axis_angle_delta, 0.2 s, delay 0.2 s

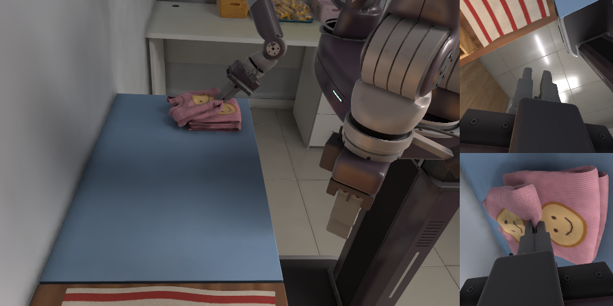R 345 -322 852, 64 0 -77, -77 0 -64, 4. L 221 352 1050, 0 0 -100, -57 -82 0, 15. Base. Camera 410 660 1391, -9 -79 -60, -100 5 7

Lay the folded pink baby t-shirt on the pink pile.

right position: -1.7 0.0 -0.4; rotation: -0.03 0.92 -0.39 1.3; gripper: 0.0
left position: 0.0 0.0 0.0
base: 0.0 0.0 0.0
